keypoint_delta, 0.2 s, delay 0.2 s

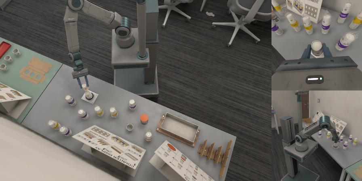R -431 1304 624, 21 63 -74, -96 1 -27, 39. Base. Camera 1443, -4 91 41, 100 4 0

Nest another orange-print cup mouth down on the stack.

R508522473494500498503499501 B500500500
